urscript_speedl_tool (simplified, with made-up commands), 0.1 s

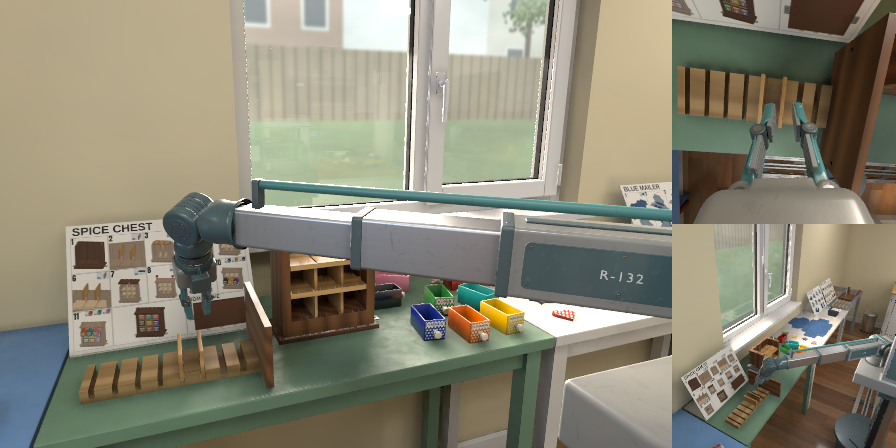R -280 374 866, -14 90 42, 88 -8 47, 21. Base. Camera 1318, 0 23 97, 100 0 0

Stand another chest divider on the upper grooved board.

speedl(in_tool([-0.038, -0.055, 0.098, -0.01, -0.17, 0.20]), a=5)
rq_move(198)
set_base([0.000, 0.000, 0.00])
